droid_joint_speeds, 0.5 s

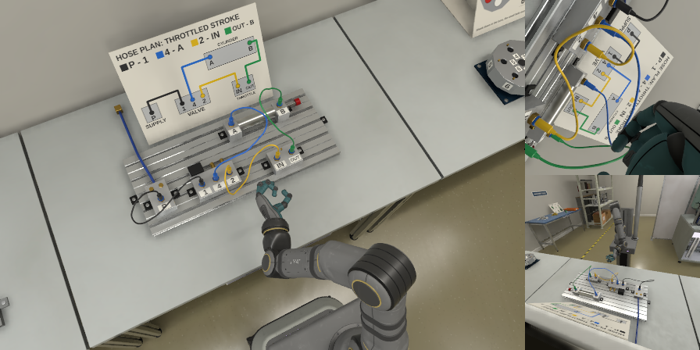R joints 12 24 32 136 -137 72 77, 506 -11 1012, 49 -84 -24, 87 49 7, 14, tips 14 21 90, 14 58 92, 6 37 62. Torso joints 582. Camera 191 247 2048, 32 -21 -92, -44 -89 4

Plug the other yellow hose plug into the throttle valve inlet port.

done
